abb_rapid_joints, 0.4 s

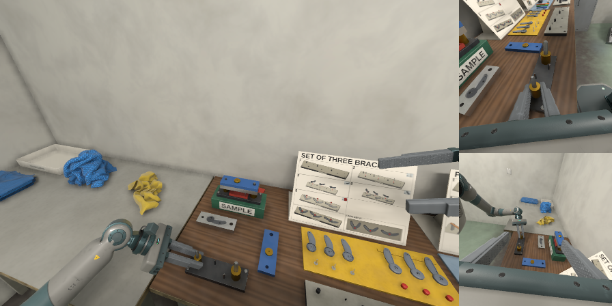R joints 16 63 30 121 -51 82 -27, 430 -341 411, 31 88 -35, 94 -33 2, 128. L joints 20 40 -27 118 -95 71 -44, 486 100 43, 5 -81 -59, -100 -6 0, 23. Torso joints 688. Base. Camera 144 -1 639, 87 0 -49, 0 -100 0
T_ROB_R: MoveAbsJ [15.5,63.2,29.8,121.0,-51.4,82.4,-26.9], vmax, fine, tool0;
T_ROB_R: g_MoveTo 128.0;
T_ROB_L: MoveAbsJ [19.6,39.7,-27.1,118.3,-95.0,71.4,-44.4], vmax, fine, tool0;
T_ROB_L: g_MoveTo 23.0;
Set_torso [688.3];
Set_base [0.0,0.0,0.0];

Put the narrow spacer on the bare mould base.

T_ROB_L: MoveAbsJ [18.9,39.5,-27.4,117.5,-95.4,70.9,-45.5], vmax, fine, tool0;
T_ROB_L: g_MoveTo 0.1;
Set_base [0.0,0.1,0.0];
